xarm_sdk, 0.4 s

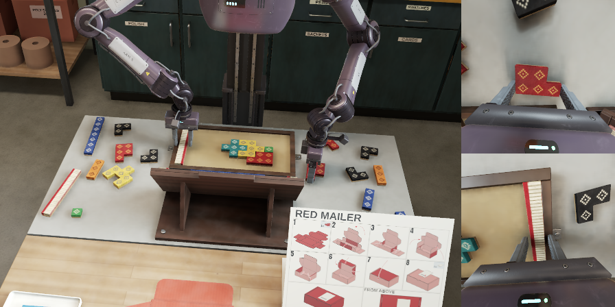R 168 -199 22, 0 0 -100, -1 -100 0, 41. L 251 252 5, 0 -1 -100, 99 -12 0, 89. Base. Camera 1594 49 1204, -76 -4 -65, -8 100 2
right.set_servo_cartesian([168.2, -199.3, 22.0, 179.9, -0.1, -0.3])
right.set_gripper_position(317)
left.set_servo_cartesian([251.4, 251.6, 4.7, -179.9, 0.3, 83.3])
left.set_gripper_position(688)
base.move(0.0, 0.0, 0.0)

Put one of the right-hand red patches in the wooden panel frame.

right.set_servo_cartesian([181.7, -209.2, 49.9, 179.9, -0.2, -0.3])
left.set_servo_cartesian([244.6, 243.4, 35.3, -180.0, 0.4, 79.6])
left.set_gripper_position(650)
